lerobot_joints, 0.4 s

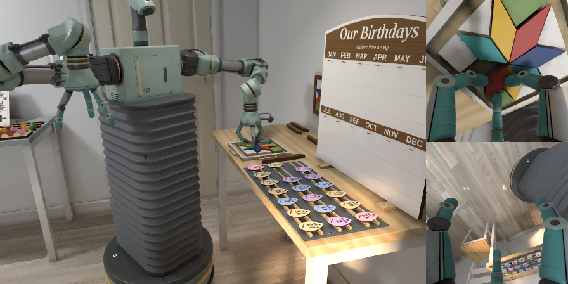R joints 99 80 -70 139 -118 137 101, 276 -353 258, 0 0 -100, 0 100 0, 142, tips 0 -82 147, 71 41 147, -71 41 147. L joints 69 72 -91 133 -139 96 -3, 322 334 26, -1 2 -100, 80 -60 -2, 33, tips 0 25 132, 22 -12 132, -20 -11 132. Torso joints 313. Base. Camera 1196 -684 468, -71 64 -31, 68 73 -4
{"right_j1.pos": 99.2, "right_j2.pos": 80.3, "right_j3.pos": -70.3, "right_j4.pos": 138.7, "right_j5.pos": -118.3, "right_j6.pos": 136.8, "right_j7.pos": 100.6, "right_grip.pos": 100, "right_thumb_x.pos": 0.0, "right_thumb_y.pos": -81.8, "right_thumb_z.pos": 146.7, "right_index_x.pos": 70.7, "right_index_y.pos": 40.8, "right_index_z.pos": 146.7, "right_middle_x.pos": -70.7, "right_middle_y.pos": 40.8, "right_middle_z.pos": 146.7, "left_j1.pos": 68.8, "left_j2.pos": 72.4, "left_j3.pos": -91.1, "left_j4.pos": 132.8, "left_j5.pos": -139.0, "left_j6.pos": 96.1, "left_j7.pos": -3.4, "left_grip.pos": 23, "left_thumb_x.pos": 0.0, "left_thumb_y.pos": 24.6, "left_thumb_z.pos": 132.0, "left_index_x.pos": 22.1, "left_index_y.pos": -12.1, "left_index_z.pos": 132.5, "left_middle_x.pos": -20.2, "left_middle_y.pos": -11.4, "left_middle_z.pos": 132.4, "t1.pos": 312.6, "forward.pos": 0.0, "left.pos": 0.0, "turn_left.pos": 0.0}

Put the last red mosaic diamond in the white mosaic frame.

{"right_j1.pos": 99.2, "right_j2.pos": 80.3, "right_j3.pos": -70.3, "right_j4.pos": 138.7, "right_j5.pos": -118.3, "right_j6.pos": 136.8, "right_j7.pos": 100.6, "right_grip.pos": 100, "right_thumb_x.pos": 0.0, "right_thumb_y.pos": -81.8, "right_thumb_z.pos": 146.7, "right_index_x.pos": 70.7, "right_index_y.pos": 40.8, "right_index_z.pos": 146.8, "right_middle_x.pos": -70.7, "right_middle_y.pos": 40.8, "right_middle_z.pos": 146.8, "left_j1.pos": 68.8, "left_j2.pos": 72.4, "left_j3.pos": -91.1, "left_j4.pos": 132.8, "left_j5.pos": -139.0, "left_j6.pos": 96.1, "left_j7.pos": -3.4, "left_grip.pos": 26, "left_thumb_x.pos": 0.0, "left_thumb_y.pos": 27.1, "left_thumb_z.pos": 132.1, "left_index_x.pos": 24.0, "left_index_y.pos": -13.2, "left_index_z.pos": 132.5, "left_middle_x.pos": -22.8, "left_middle_y.pos": -12.9, "left_middle_z.pos": 132.5, "t1.pos": 312.6, "forward.pos": 0.0, "left.pos": 0.0, "turn_left.pos": 0.0}
